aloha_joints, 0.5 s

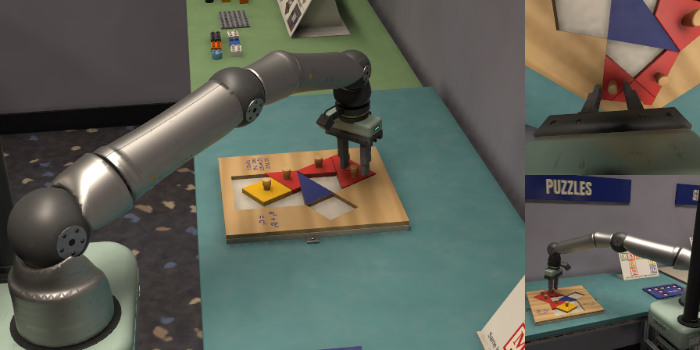R joints -40 73 13 35 -14 68 2, 579 517 37, 6 5 -100, -71 70 0, 40. Torso joints 519. Base. Camera 264 -1077 913, 7 87 -48, 99 -9 -3
[-0.697, 1.282, 0.233, 0.603, -0.240, 1.194, 0.040, 0.37, 0.519, 0.000, 0.000, 0.000]

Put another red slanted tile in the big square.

[-0.698, 1.290, 0.232, 0.604, -0.240, 1.185, 0.041, 0.00, 0.519, 0.000, 0.000, 0.000]
